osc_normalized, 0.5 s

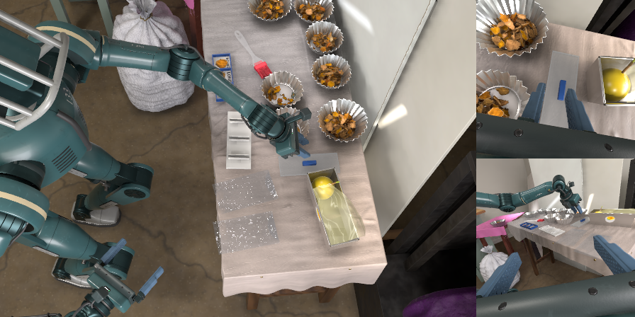R 340 -237 150, 46 89 -7, 89 -46 7, 110. L 700 166 75, 59 12 -80, 21 -98 1, 31. Base. Camera 620 -572 1471, -6 43 -90, 99 17 1

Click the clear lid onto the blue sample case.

[0.000, 0.000, 0.000, 0.000, 0.000, 0.000, -1.00, 0.085, -0.058, -0.189, 0.009, -0.012, 0.042, 0.44, 0.000, 0.000, 0.000]
